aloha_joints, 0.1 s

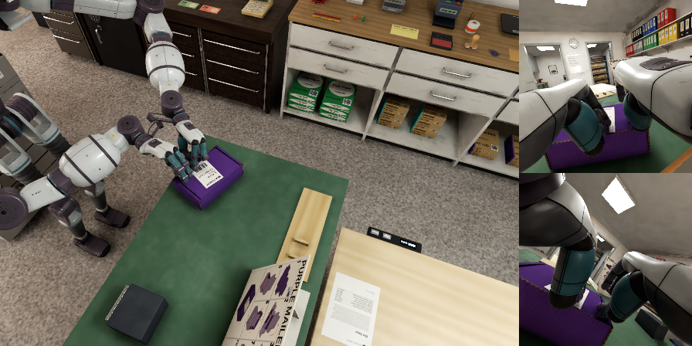R joints 45 17 -66 99 -45 -89 82, 718 11 938, 67 -26 -70, 65 -25 72, 32, tips 22 32 153, 30 84 155, 5 84 155. L joints 69 50 -89 102 -19 -20 116, 725 75 915, 31 -54 -78, -87 17 -47, 0, tips 30 -54 100, 26 -60 154, 8 -54 93. Torso joints 547. Base. Camera 1176 -538 1879, -19 56 -81, 94 35 3
[1.211, 0.875, -1.553, 1.774, -0.327, -0.344, 2.027, 0.00, 0.030, -0.054, 0.100, 0.026, -0.060, 0.154, 0.008, -0.054, 0.093, 0.793, 0.298, -1.154, 1.736, -0.785, -1.545, 1.433, 0.27, 0.022, 0.032, 0.153, 0.030, 0.084, 0.155, 0.005, 0.084, 0.155, 0.547, 0.000, 0.000, 0.000]

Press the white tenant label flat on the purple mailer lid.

[1.207, 0.868, -1.551, 1.765, -0.330, -0.342, 2.026, 0.00, 0.030, -0.054, 0.099, 0.026, -0.059, 0.154, 0.008, -0.055, 0.093, 0.793, 0.297, -1.156, 1.725, -0.786, -1.541, 1.438, 0.41, 0.019, 0.016, 0.155, 0.030, 0.084, 0.155, 0.005, 0.084, 0.155, 0.546, 0.000, 0.000, 0.000]
